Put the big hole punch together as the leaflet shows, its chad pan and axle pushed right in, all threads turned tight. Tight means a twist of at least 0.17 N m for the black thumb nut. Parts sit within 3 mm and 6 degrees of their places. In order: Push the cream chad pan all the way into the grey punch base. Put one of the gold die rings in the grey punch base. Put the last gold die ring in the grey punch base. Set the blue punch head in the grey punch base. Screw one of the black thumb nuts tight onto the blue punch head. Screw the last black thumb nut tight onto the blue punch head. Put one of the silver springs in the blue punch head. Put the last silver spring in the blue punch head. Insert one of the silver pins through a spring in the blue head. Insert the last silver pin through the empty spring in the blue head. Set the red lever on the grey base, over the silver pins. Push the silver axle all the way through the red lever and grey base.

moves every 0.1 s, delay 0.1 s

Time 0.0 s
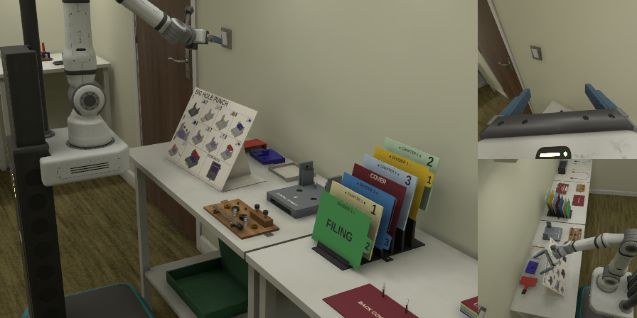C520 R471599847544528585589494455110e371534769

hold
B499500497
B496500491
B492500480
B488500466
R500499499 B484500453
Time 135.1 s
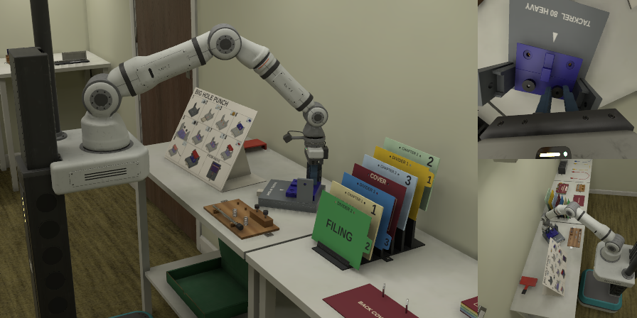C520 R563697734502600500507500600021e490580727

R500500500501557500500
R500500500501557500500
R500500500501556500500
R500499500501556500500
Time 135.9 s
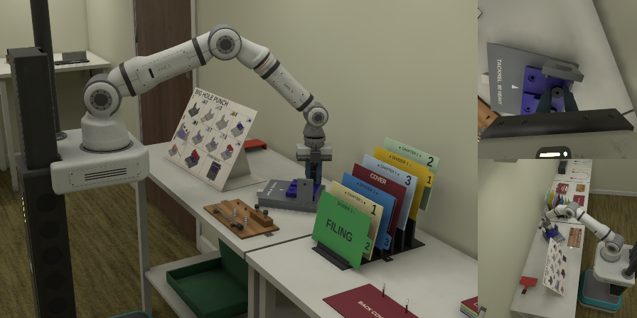C520 R563697734501600500600499493021e490581727

R500499500500556500500
R500499500500556500500
R500499500500557500500
R500499500500553500500
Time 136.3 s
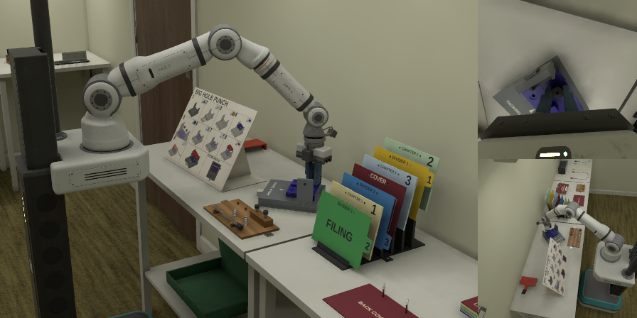C520 R563697734501600500565499424021e490581727

R500499500500535500500
hold
hold
hold
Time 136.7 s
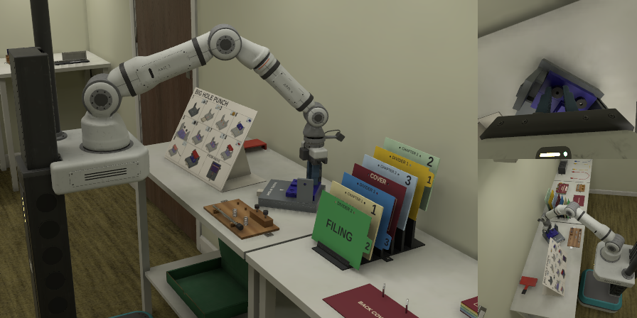C520 R563697734501600500530499405021e490581727

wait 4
R500498501500500500510
R500498501500500500506
hold
hold
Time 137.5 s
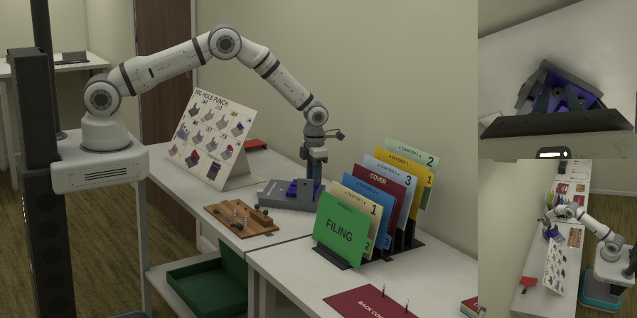C520 R563696734501600500530499405029e490580727

R500501499500488500500
R500500499500468500500
R500500500500451500500
R500500500500445500500
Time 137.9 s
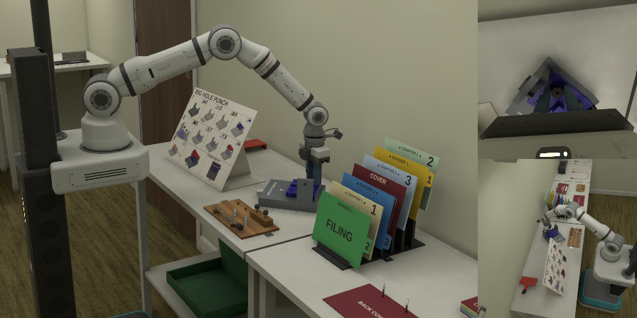C520 R563696734501600500555499417027e490581727

R500500500500444500500
R500500500500444500500
R499499500500444500500
R499500500500444500500
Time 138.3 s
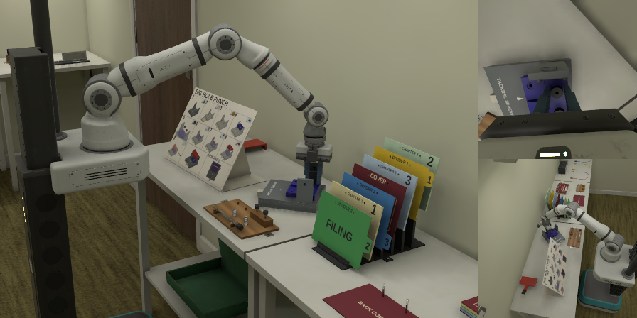C520 R563696734501600500598499480027e490581727

R500500500500444500500
R500500500500443500500
R500499500500443500500
R499499500500444500500
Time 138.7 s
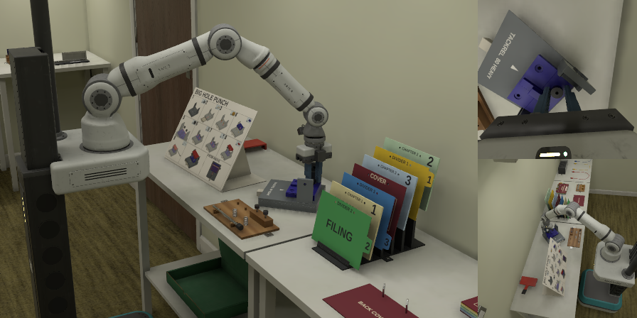C520 R563696734502600500583499556027e490581727

R500500500500444500500
R500500500500444500500
R500500500500444500500
R500499500500444500500
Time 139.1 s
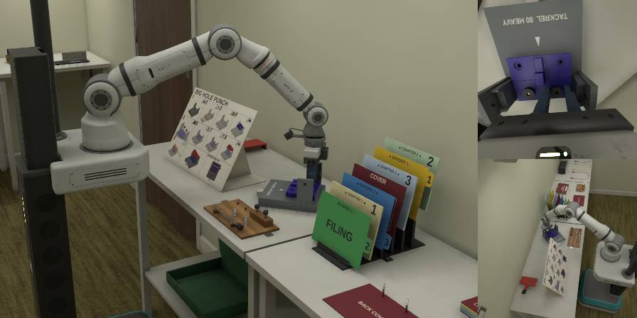C520 R563696734502600500510500599027e490580727

R500499500500444500500
R500500499500444500500
R499500499500444500500
R499500500500444500500
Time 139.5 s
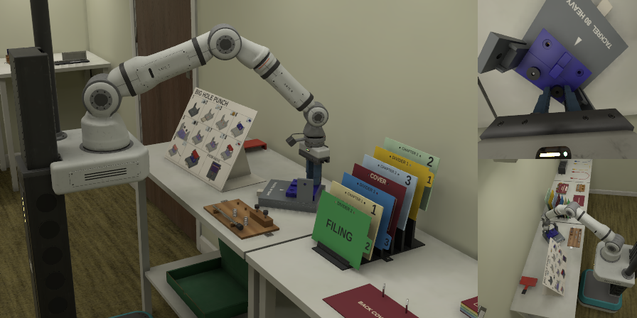C520 R563696734501600500445500583027e490581727

R500499500500444499500
R500500500500443499500
R500500500499443500500
R500500500499444500500
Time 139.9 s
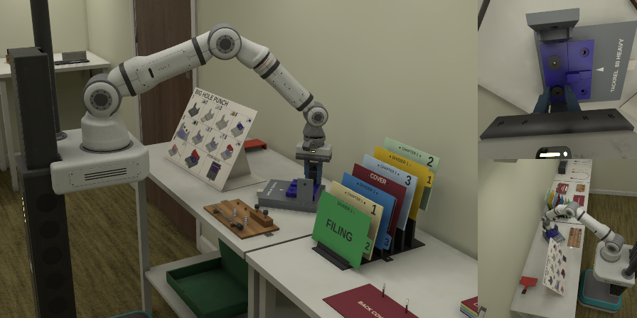C520 R563696734502600500402501520027e490580726

R500499500500444500500
R500499500500444500500
R500500500500444500500
R500500500500444499500
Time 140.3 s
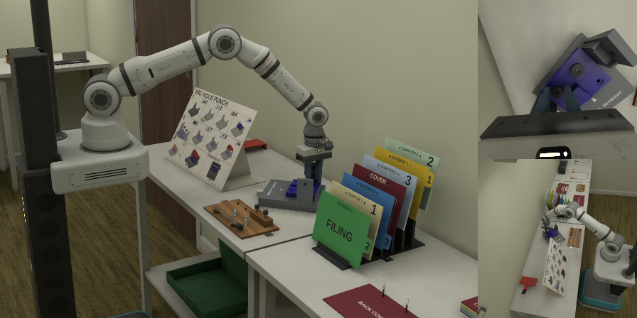C520 R563696734501600500417501445027e490581727

R500500500500456500500
R500499500500476500500
hold
hold
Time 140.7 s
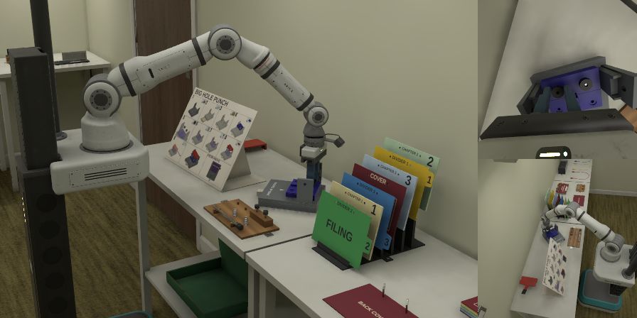C520 R563696734501600500454500411027e490581727

R499500500500501500490
hold
hold
hold
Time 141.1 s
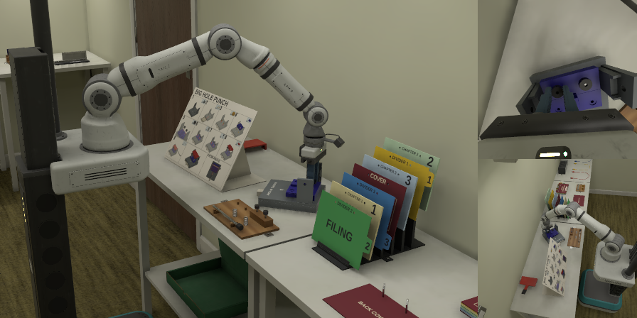C520 R563696734501600500454500411021e490581727

R500500500500512500500
R500500500500532500500
R500500500500549500500
R500500500500555500500
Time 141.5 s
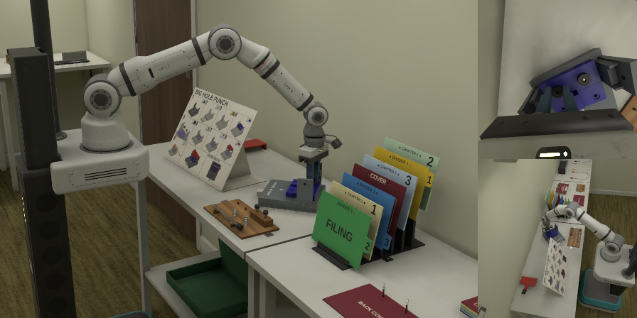C520 R563696734501600500431501428021e490581727

R500500500500556500500
R500500500500556500500
R500500500500556500500
R500500500500556500500
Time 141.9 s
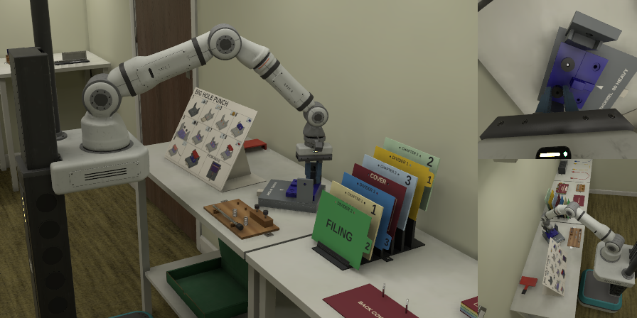C520 R563696734501600500400501498021e490581727

R500500500500557500500
R500500500500557500500
R500500500500556500500
R500500500500556500500
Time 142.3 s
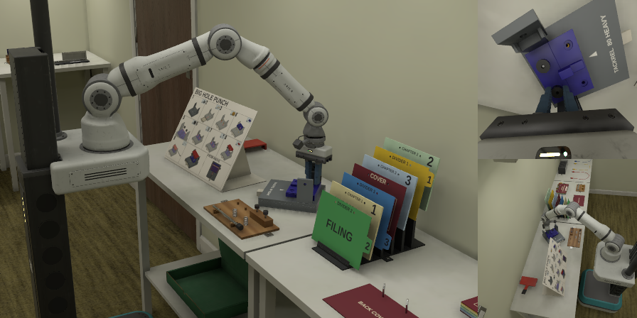C520 R563696734501600500428501569021e490581727

R500500500500556500500
R500500500500556500500
R500500500500556500500
R500500500500557500500
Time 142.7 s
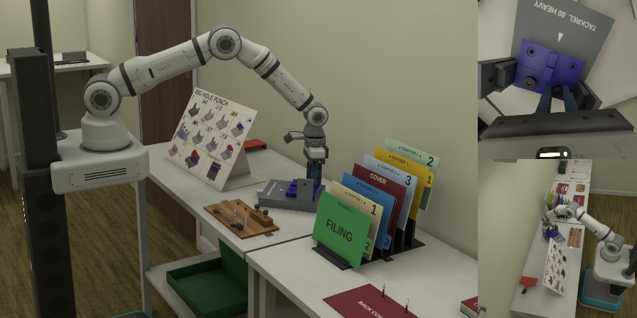C520 R563696734501600500497500600021e490581727

R500500500500557500500
R500500500500556500500
R500500501500556500500
R500500501500556500500
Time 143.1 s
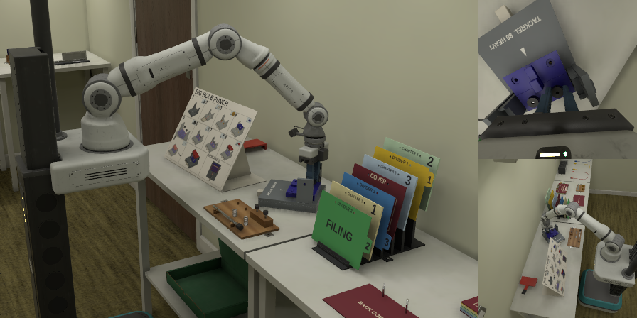C520 R563696734501600500569499572021e490581727

R500500501500556500500
R500500501500556500500
R500500501500556500500
R500500501500556500500
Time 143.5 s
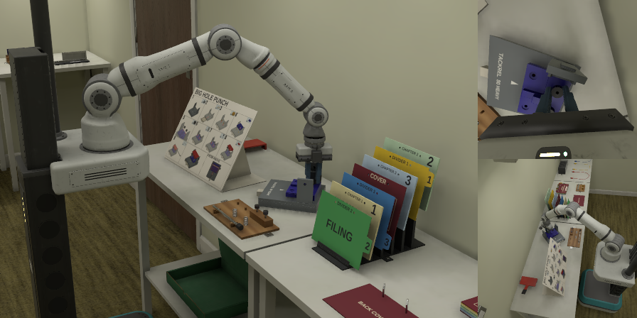C520 R563697734501600500600499502021e490581727

R500500501500556500500
R500500501500557500500
R500500501500557500500
R500499501500556500500
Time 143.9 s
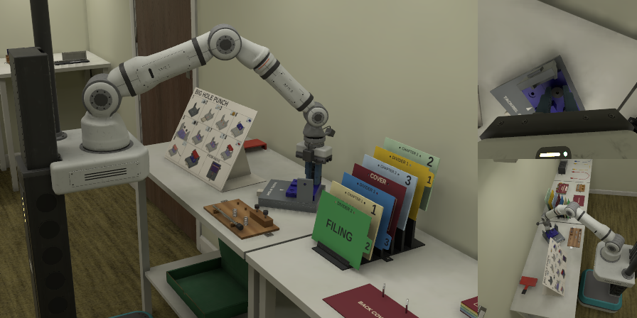C520 R563697734501600500572499431021e490581727

R500499501500544500500
R500499500500524500500
hold
hold
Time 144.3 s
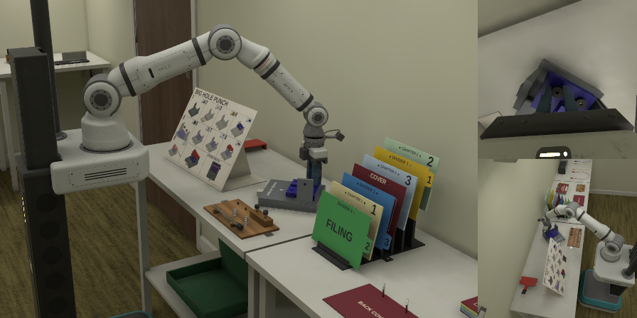C520 R563697734501600500530499404021e490581727

hold
R500499500500500500510
R500499500500500500506
hold
R500500500
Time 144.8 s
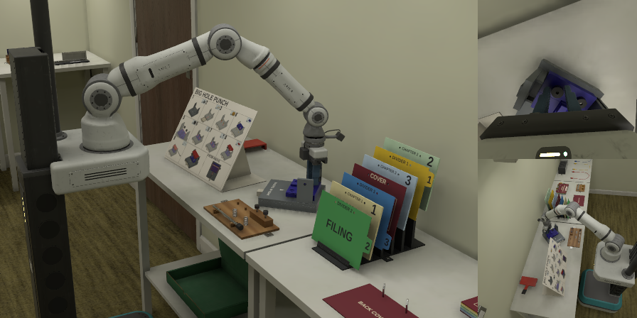C520 R563696734501600500529499404031e490581727

R500500500500488500500
R500500500500467500500
R500500500500451500500
R500500500500445500500
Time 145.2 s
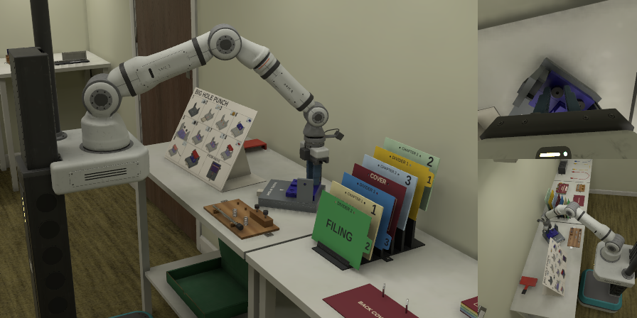C520 R563696734501600500547499412027e490581727

R499500500500444500500
R499500500500443500500
R500500500500443500500
R500500500500444500500
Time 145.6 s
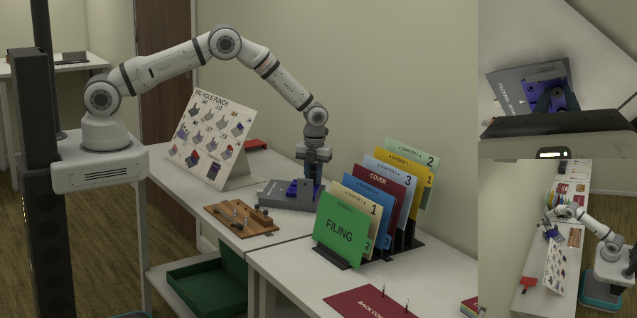C520 R563697734501600500596499471027e490581727

R500500500500444500500
R500499500500444500500
R500499500500444500500
R500500500500444500500
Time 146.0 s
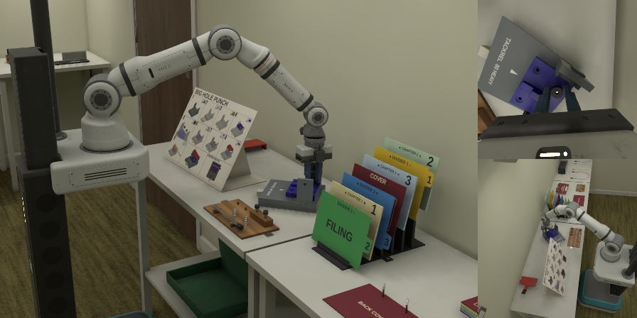C520 R563697734501600500588499547027e490581727

R499500500500444500500
R500500500500444500500
R500499500500444500500
R500500500500444500500
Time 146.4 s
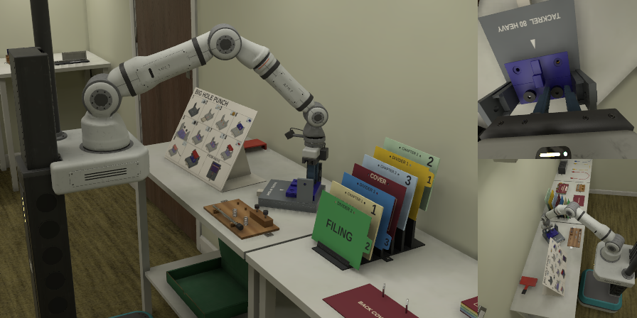C520 R563697734501600500529500596027e490581727

R499500500500444500500
R499500500500444500500
R500499500500443500500
R500499500500443500500
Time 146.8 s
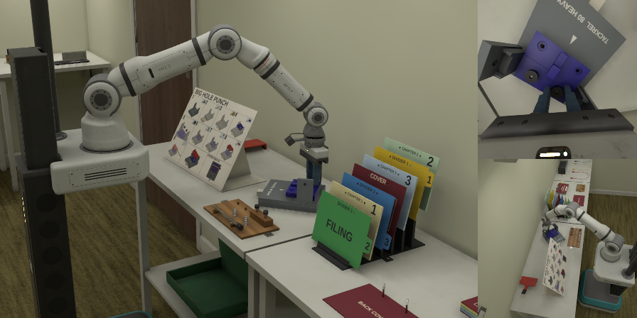C520 R563697734501600500445500583027e490581727

R500500500500444499500
R500500500500444499500
R500500499500444500500
R500499499499444500500
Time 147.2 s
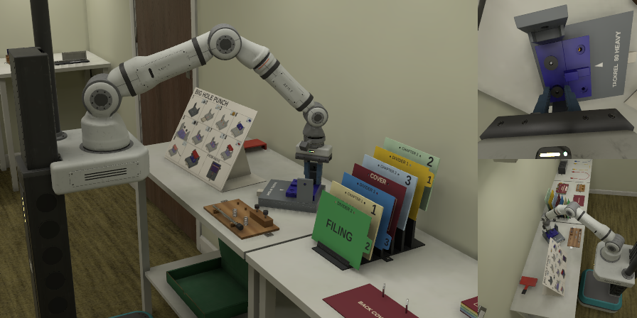C520 R563697734502600500404501529027e490580727

R500500500500444500500
R500499501500444500500
R500500500500444500500
R500500500500444499500
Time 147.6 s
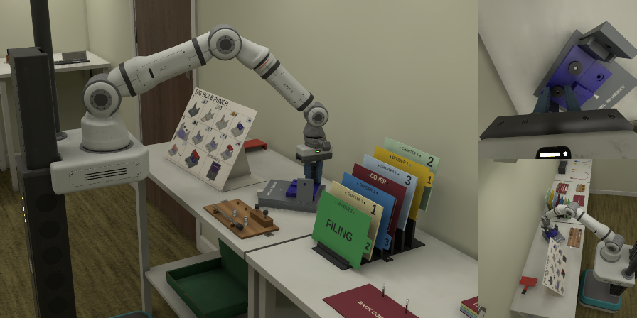C520 R563696734501600500412501453027e490581727

R499500500500455499500
R499499500500476500500
hold
hold
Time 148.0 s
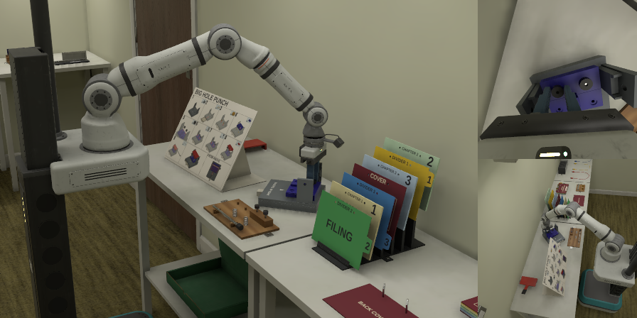C520 R563696734501600500454501411027e490580727

R500500500500500500490
hold
hold
hold
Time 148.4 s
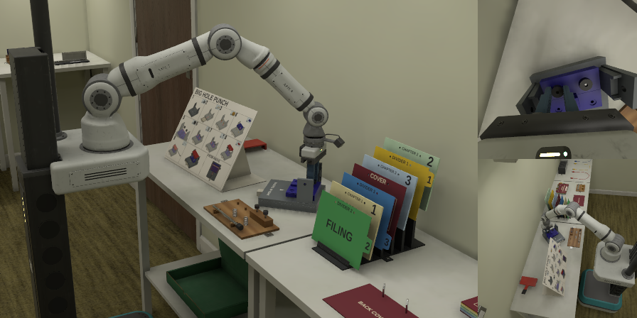C520 R563696734501600500454500411022e490581727

R501500500500512500500
R501500500500533500500
R501500500500550500500
R500500500500556500500
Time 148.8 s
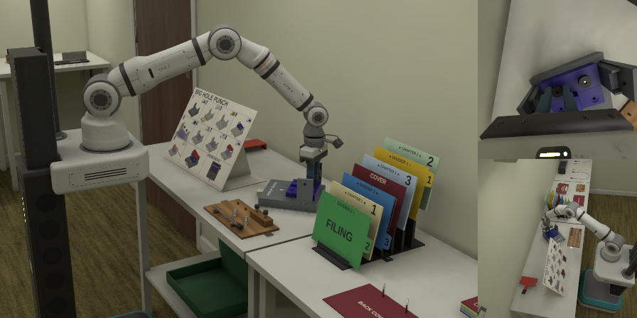C520 R563696734501600500438501421021e490581727

R500500500500557500500
R500500500500557500500
R500500500500556500500
R500500500500556500500
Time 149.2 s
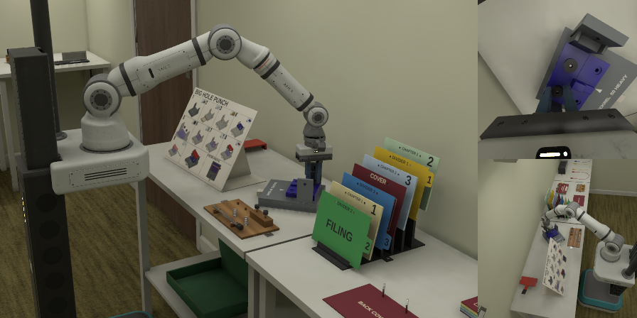C520 R563696734501600500401501488021e490581727

R500500500500556500500
R500500500500556500500
R500500500500556500500
R500500500500556500500
